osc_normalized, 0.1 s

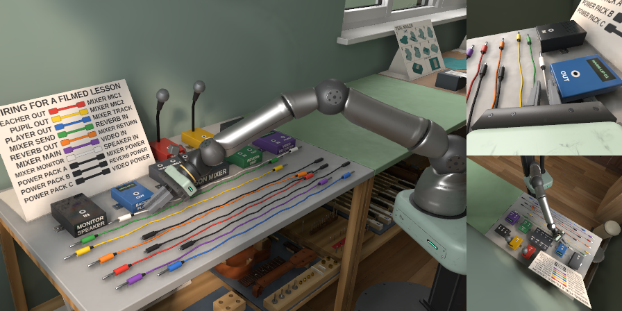R 867 -137 15, 81 24 -53, 28 -96 0, 14. Base. Camera 994 938 687, -28 -86 -43, -95 30 3

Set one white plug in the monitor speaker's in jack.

[0.001, 0.001, 0.002, 0.000, 0.000, 0.000, 1.00, 0.000, 0.000, 0.000]
